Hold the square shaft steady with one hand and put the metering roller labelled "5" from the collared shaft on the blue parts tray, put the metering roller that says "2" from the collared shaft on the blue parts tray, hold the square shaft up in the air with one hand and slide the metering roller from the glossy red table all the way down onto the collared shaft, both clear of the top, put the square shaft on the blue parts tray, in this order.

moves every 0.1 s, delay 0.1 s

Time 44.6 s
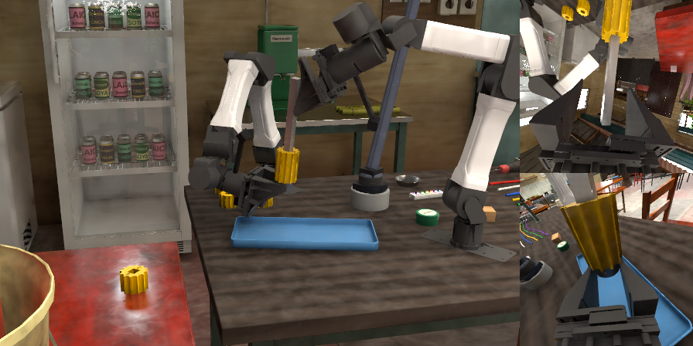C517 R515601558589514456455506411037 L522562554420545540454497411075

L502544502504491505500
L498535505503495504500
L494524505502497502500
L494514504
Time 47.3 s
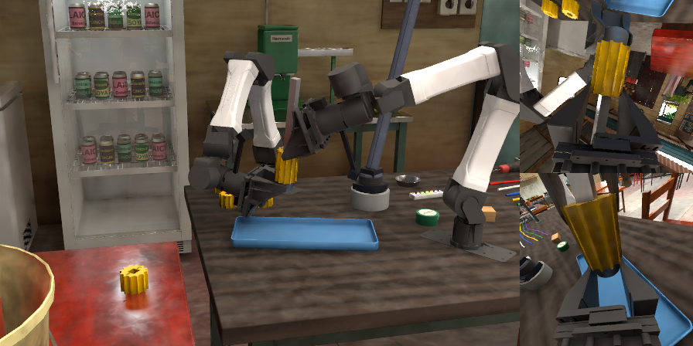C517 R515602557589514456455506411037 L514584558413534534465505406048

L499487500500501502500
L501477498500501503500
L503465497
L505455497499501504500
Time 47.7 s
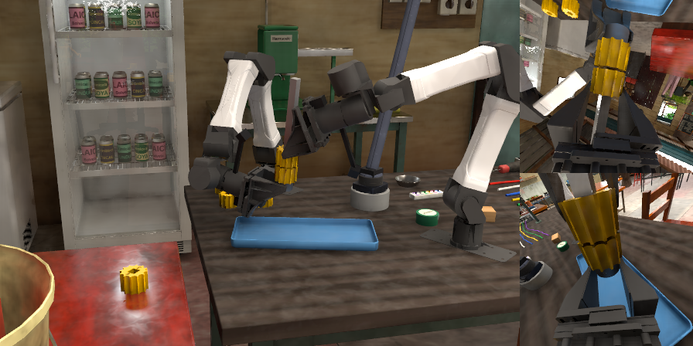C517 R515602557589514456455506411037 L514583557413535534465505406048

L505448497499501504500
L506444496500501503500
L507441496
L508443497
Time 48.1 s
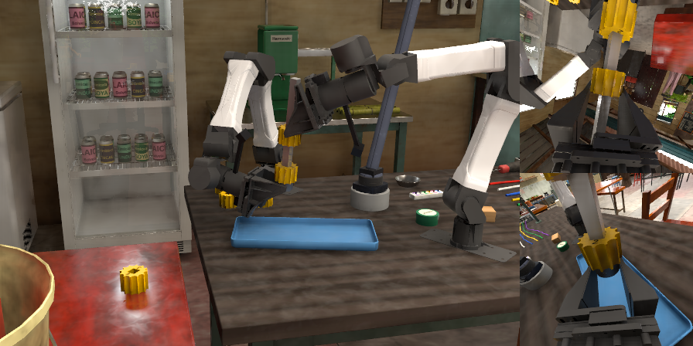C517 R515602557589514456455506411037 L515569556412535534466504406048

L508449498
L508451498
L508451498501502501500
L509450498
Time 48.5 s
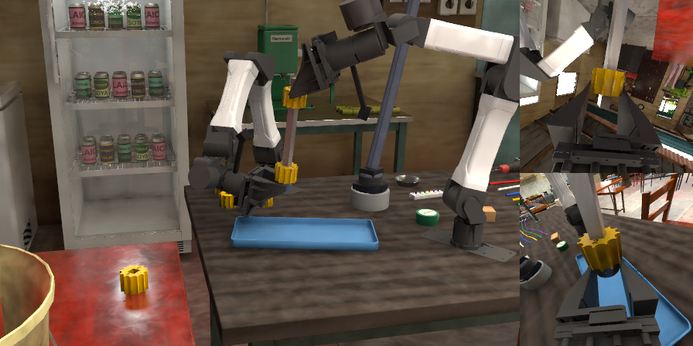C517 R515602557589515456455505411037 L517546553412534533466503406048

L509453499
L510458500
L515470500500500501500
L520484498499498501500
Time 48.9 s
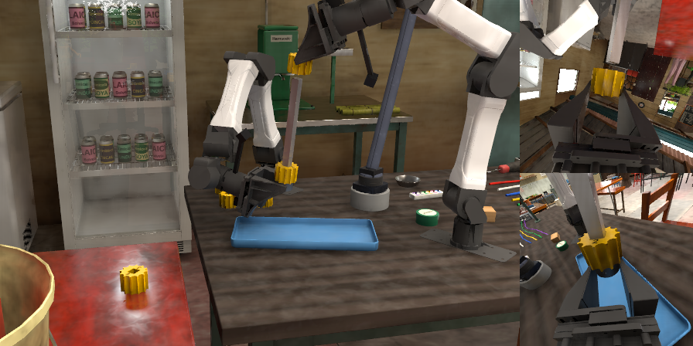C517 R515602557589515456455505411037 L520531552412533534465504406048

L525505498499497499500
L530520498499496498500
L536532498499496497500
L537535499499495497500
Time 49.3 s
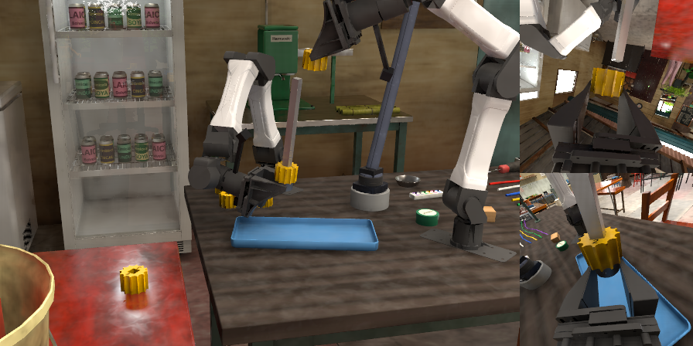C517 R515602557589515456455505411037 L529533552412536531468505405048

L530540500499495497500
L518543501499496497500
L502548500499496497500
L490550501499495496500
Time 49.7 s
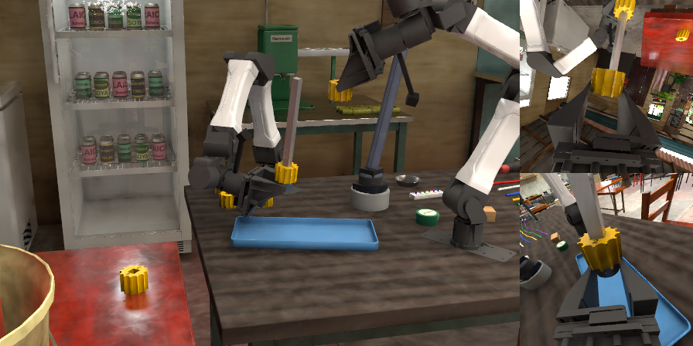C517 R515602557589515456455505411037 L541549552413542526474506404048

L482553501498495496500
L480553503498495496500
L482554504498495497500
L485556505498494497500
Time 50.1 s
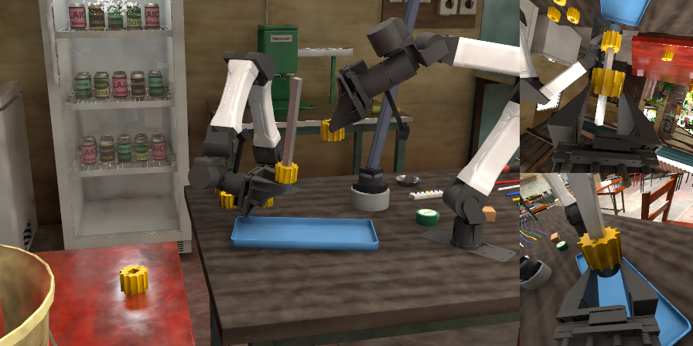C517 R515602557589515456455505411037 L536571553415549520480505402048

L490560506498494496500
L495560506497495496500
L499556506497496497500
L501552505498496498500
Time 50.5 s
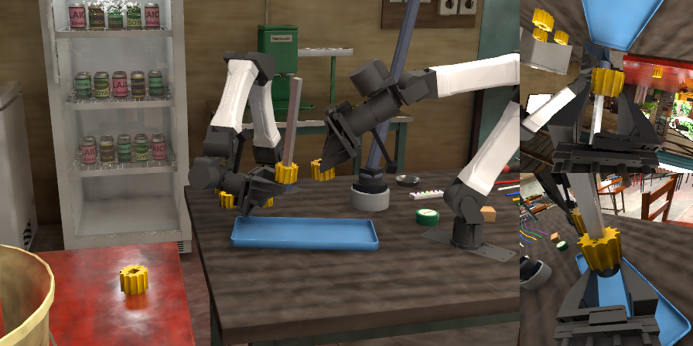C517 R515602557589515456455505411037 L533593555417555512487502401048

L501545504499497499500
L501537502499498500500
L500526501
L499517501
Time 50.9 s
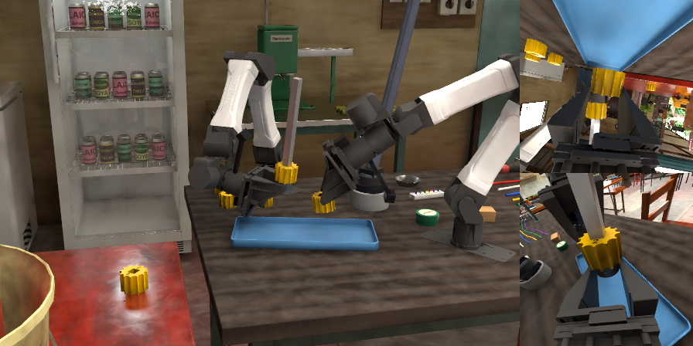C517 R515602557589515456455505411037 L534611556418557508490500400048

L499508501
hold
L499502500
hold
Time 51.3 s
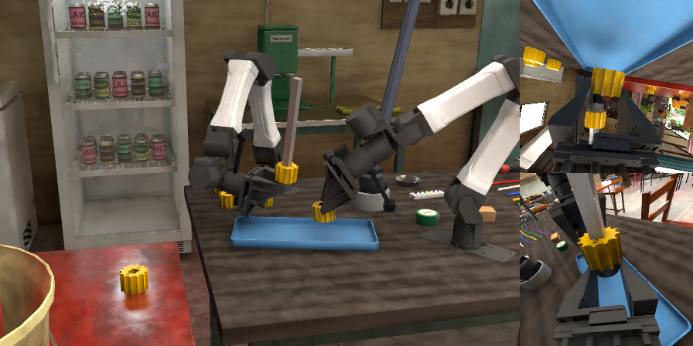C517 R515602557589515456455505411037 L534616556418557508490500400048

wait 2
L498504500
L498507501500499502500
L499513501501499503500
L500516502501499504500
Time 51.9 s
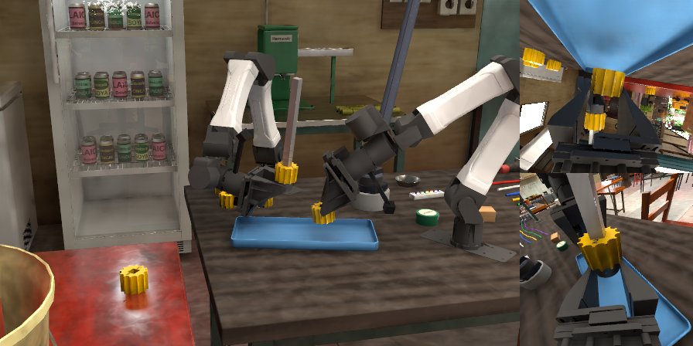C517 R515602557589515456455505411037 L534617556418557508491500400048

L500518502
L500517502501499503500
L499513501
L499510500
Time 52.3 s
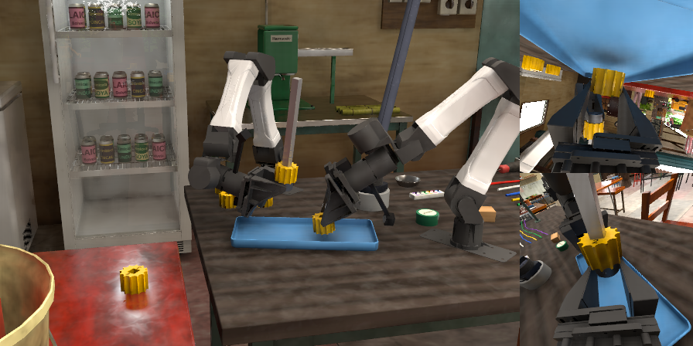C517 R515602557589515456455505411037 L534623557416554508491500400048

L498506500
L499503501500500501518
L499502500
hold
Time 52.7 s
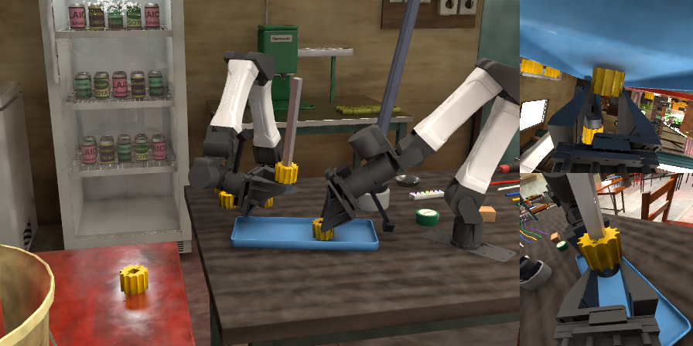C517 R515602557589515456455505411037 L534626557416554508491500400052

hold
hold
hold
L502494500
L502483500
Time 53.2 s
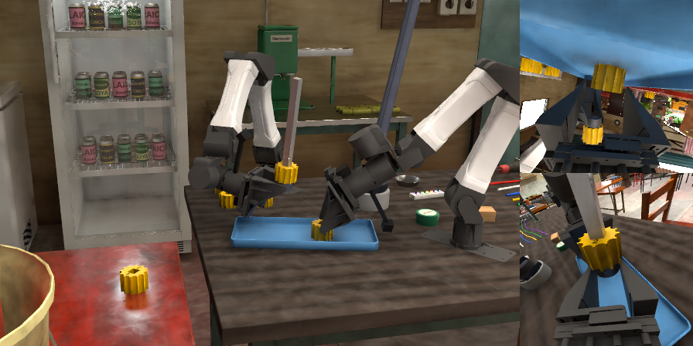C517 R515602557589515456455505411037 L534625557416553508491500400066

L501468499500501501500
L497453499501504504509
L491443500503508507500
L486441498504510508500
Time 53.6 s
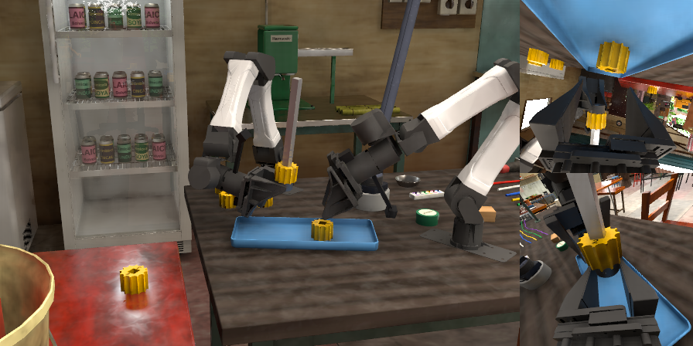C517 R515602557589515456455505411037 L535614557416553511488501401075

L482443496504512509500
L479448495504513510500
L476459496502512510500
L476471498501509508500
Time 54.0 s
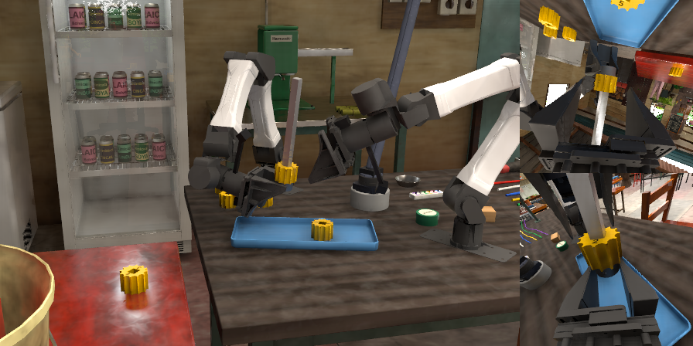C517 R515602557589515456455505411037 L527594555413540527472504404075

L480484501501505506500
L485492503
L490496502500500502500
hold
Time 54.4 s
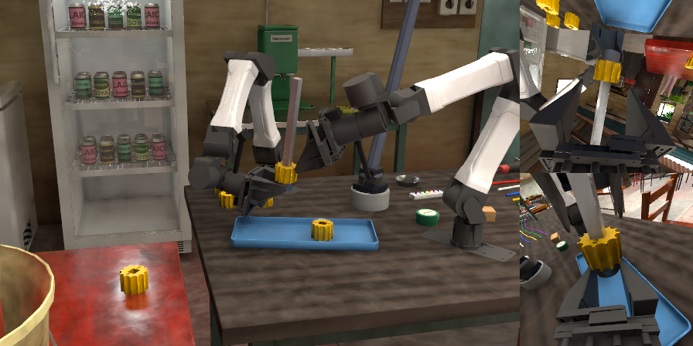C517 R515602557589515456455505411037 L521590556413536533466504406075

hold
hold
L493495502
L489496503501500502500
L484499505
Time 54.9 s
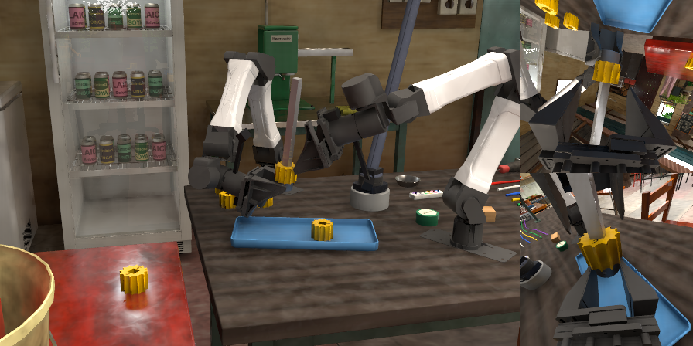C517 R515602557589515456455505411037 L521590556413536533466504406075

L481500505501500503500
L481501506500501503500
L482500505
L486499504
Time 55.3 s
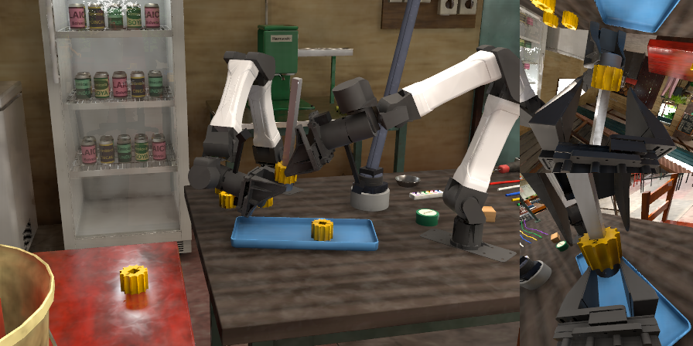C517 R515602557589515456455505411037 L515593558413535534465504406075

L490497502
hold
hold
hold
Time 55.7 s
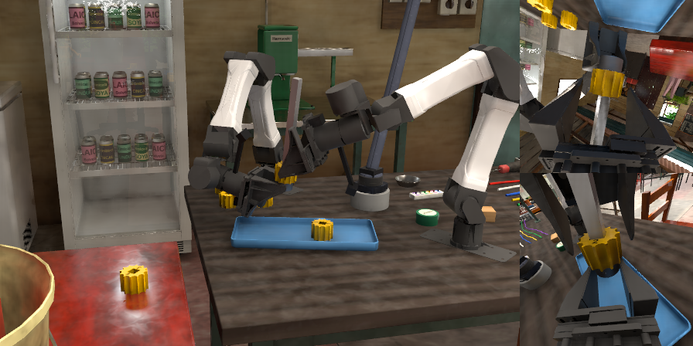C517 R515602557589515456455505411037 L513593559413535535464504407075

L495495500501499502470
hold
hold
hold
hold
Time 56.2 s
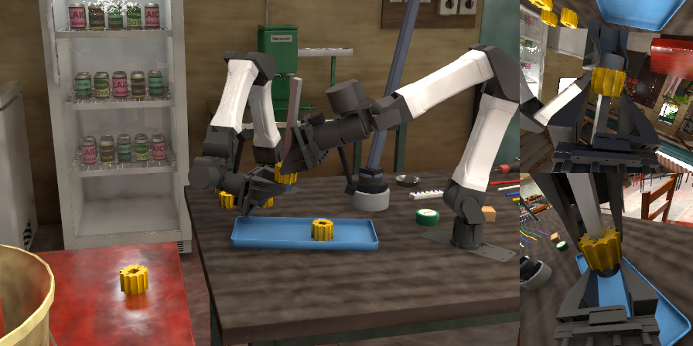C517 R515602557589515456455505411037 L513593559412534535464504407048

L496497500500499501496
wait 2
L498488498500500502500
L500478496
L502465496499500503500
L504454495
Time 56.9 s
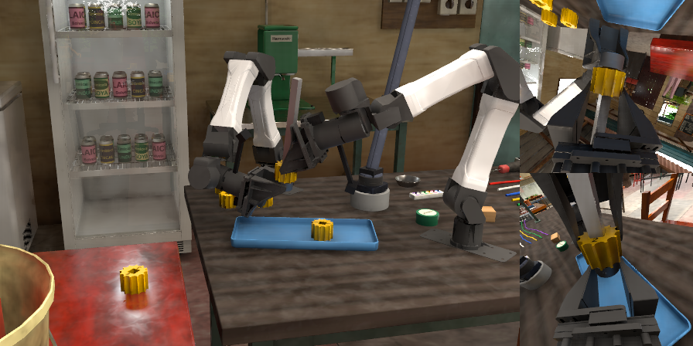C517 R515602557589515456455505411037 L513591558413535534465504406048

L506445494499501505500
L507439494
L507440494
L507444496500500503500
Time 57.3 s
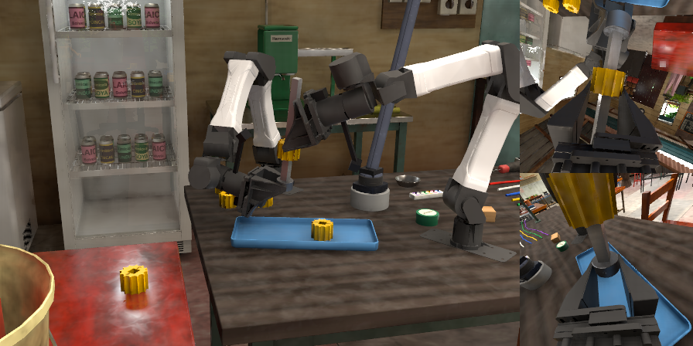C517 R515601557589515456455505411037 L515577557412534534465503407048

L508447496
L508446496
L508448497
L508448498
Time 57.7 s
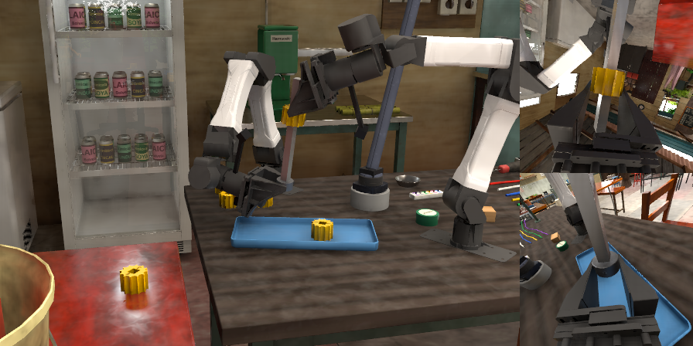C517 R515601557589515456455505411037 L517558554411532533466503406048

L509448498
L509448499
L509452499
L510458501
